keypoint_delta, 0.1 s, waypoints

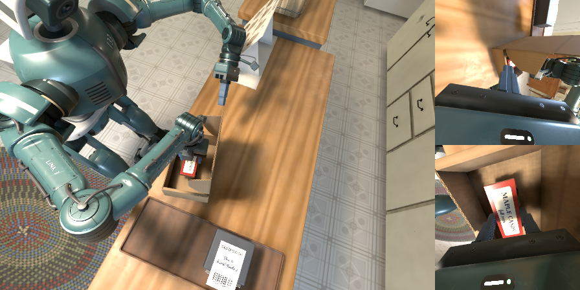R -33 710 315, 0 100 -1, 99 -1 -16, 51. L 66 594 480, -12 71 -70, -48 -66 -58, 0. Base. Camera 762, 8 88 46, 100 -9 0

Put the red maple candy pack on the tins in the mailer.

R501500500482500503515500497 L499501501501498499501498499 B500500500
